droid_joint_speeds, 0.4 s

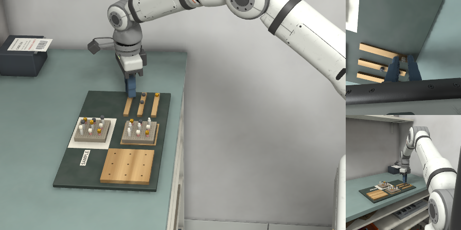R joints 21 56 62 0 61 -54, 716 -245 34, 1 0 -100, 56 -83 1, 16. Torso joints 500. Base. Camera 271 876 815, 23 -78 -58, -96 -27 -2

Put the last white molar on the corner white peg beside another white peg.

[0.00, 0.00, -0.01, 0.00, 0.00, 0.00, 0.94, 0.000, 0.000, 0.000, 0.000]
